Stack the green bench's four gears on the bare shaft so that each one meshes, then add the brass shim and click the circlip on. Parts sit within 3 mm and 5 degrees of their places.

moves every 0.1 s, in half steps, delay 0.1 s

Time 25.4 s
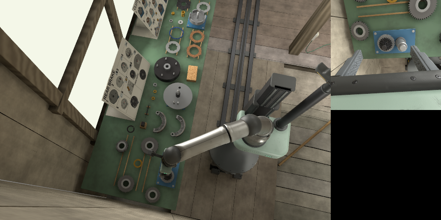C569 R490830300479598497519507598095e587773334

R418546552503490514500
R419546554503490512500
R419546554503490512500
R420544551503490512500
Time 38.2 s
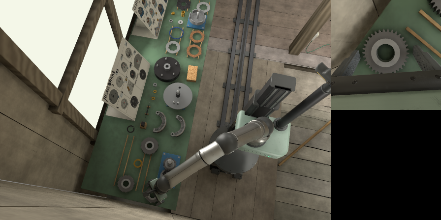C569 R476886267469593481449500586105e567795319

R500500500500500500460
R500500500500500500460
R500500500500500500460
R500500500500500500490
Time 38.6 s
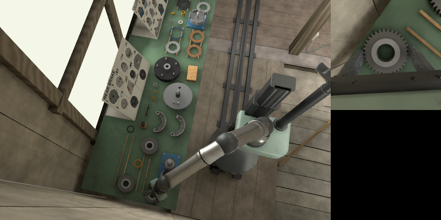C569 R476886267469593481449500586088e567795319

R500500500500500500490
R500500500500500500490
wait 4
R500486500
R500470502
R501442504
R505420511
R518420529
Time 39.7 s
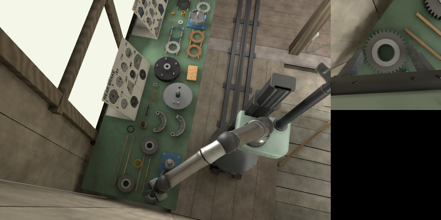C569 R476880267469593481449500586089e568793320

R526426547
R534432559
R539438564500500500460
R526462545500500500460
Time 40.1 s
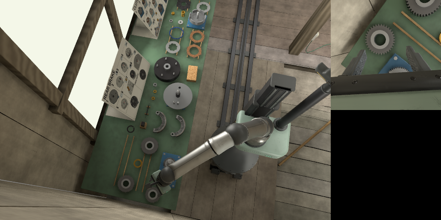C569 R481864275468593481449500586078e577781328

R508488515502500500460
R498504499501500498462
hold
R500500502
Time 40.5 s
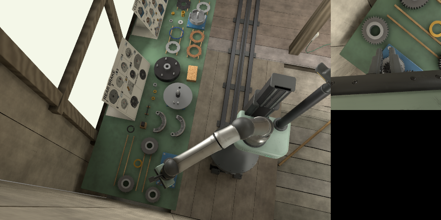C569 R485858282469593481449500586000e581777332

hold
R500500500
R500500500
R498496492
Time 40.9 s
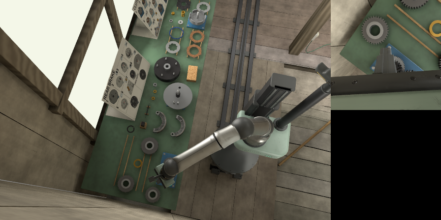C569 R485858282469593481449500586000e581777332

R492490484500500500540
R486512469500500500540
R480548455500502500540
R479568450500502500540
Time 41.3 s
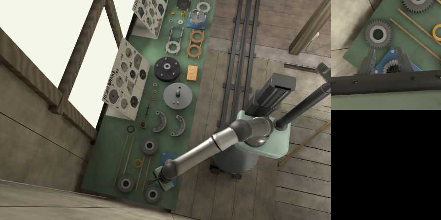C569 R483860277469593481450500586052e579779330

R481570457500500500540
R486556470500500502524
R492538485
R499518496
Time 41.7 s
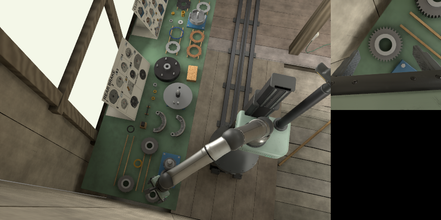C569 R479872269469593482450500587105e572788322

R500508500
hold
hold
R500502500
R495516495
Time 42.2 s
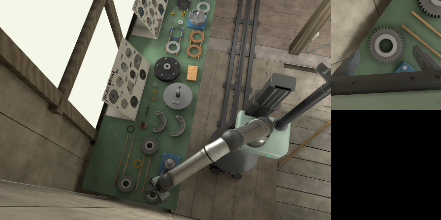C569 R479875269468593482450500587105e572789321

R488532493
R488538493500498498500
R491534496
R495530497
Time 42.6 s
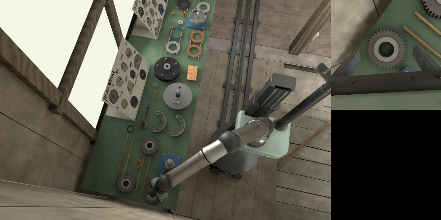C569 R477881268469593482450500586105e569793320

R500526498
R500516500
hold
hold
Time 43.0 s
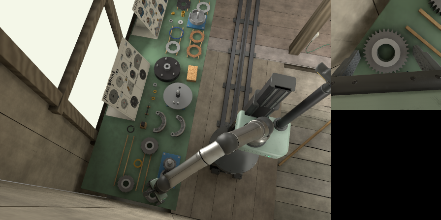C569 R477886267469593482449500586105e567795319

R500498500500500500460
R500500500500500500460
R500500500500500500460
R500500500500500500490
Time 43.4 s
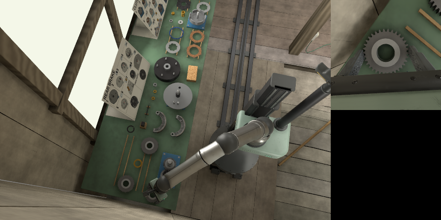C569 R477886267469593482449500586088e567795319

R500500500500500500490
R500500500500500500490
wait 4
R500486500
R500470502
R503442503
R507422511
R515414527
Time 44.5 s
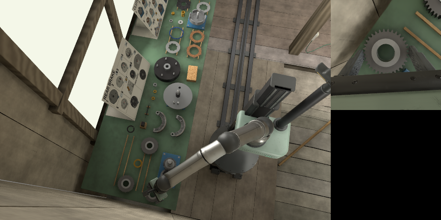C569 R477880268469593482449500586088e569793320

R524418545
R534426559
R538434567
R541444572
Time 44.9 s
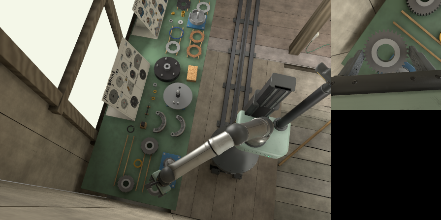C569 R482862277469593481450500586088e577781328

R544454575
R547468579500502500500
R548480583
R545492577
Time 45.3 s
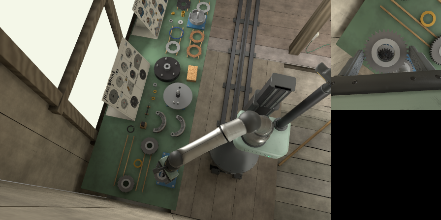C569 R492853293469593481450500587088e590770339

R538502567
R526508545500500500500
R515510525
R504508509
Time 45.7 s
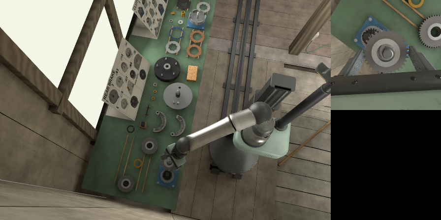C569 R500852307469593481450501587088e599765346

hold
R500498500
hold
hold
R502512500
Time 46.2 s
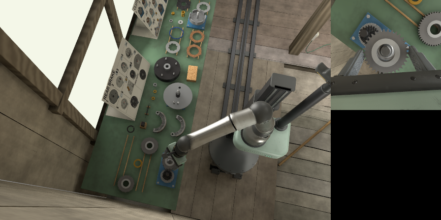C569 R501854309469593482450500587088e599765346

R502528500
R500530498
R500528500
R500534500
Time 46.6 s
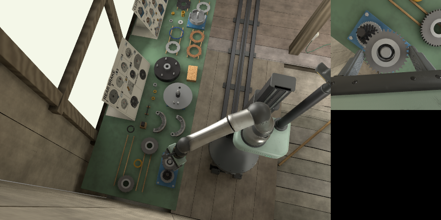C569 R501860309468593481450500587088e597766345

R502544501
R502540501
R502534500
R502530500
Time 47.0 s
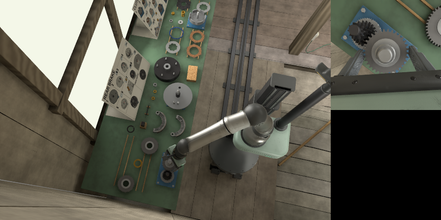C569 R501869309468593481450501587088e593767344

R502524501
R502512501
hold
hold
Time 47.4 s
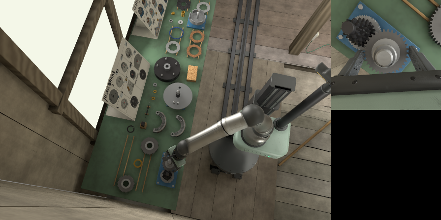C569 R501873309468593481450500587088e591769344

R500498500500500500500
hold
hold
hold
R500500500500500500514
R500500500500500500511
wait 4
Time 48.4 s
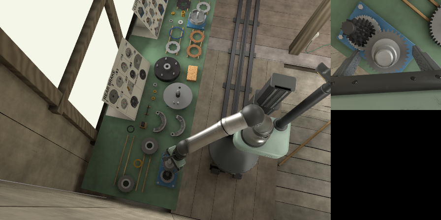C569 R501873309468593481450500587102e591769344

hold
hold
hold
R500476500
R498450499500500500511
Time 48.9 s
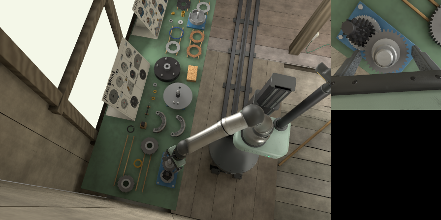C569 R501873309468593481450500587099e591769344

R488428495
R472420489500502500500
R447432478499504502500
R424458468499506504500
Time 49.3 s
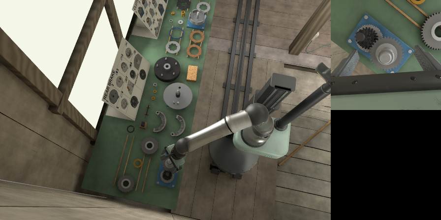C569 R498859307468593481451500587110e595767344

R410486461499506504500
R407506460497506505500
R408524462497508505500
R410534461497508505500
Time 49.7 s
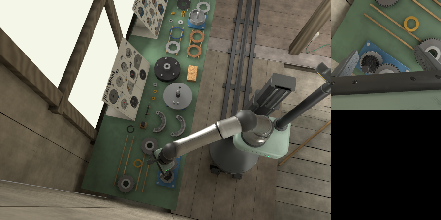C569 R479854300465592482455500589110e582775338

R411538461498506507500
R412538463498506507500
R412538463497506505500
R412540463497506505500
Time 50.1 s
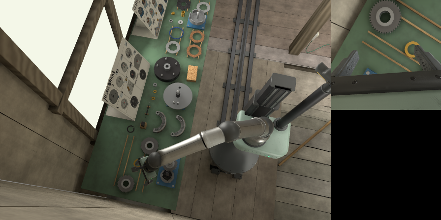C569 R462860292461590483459500591110e566790330

R419542467497506505500
R433542472497506505500
R457536484
R482526492
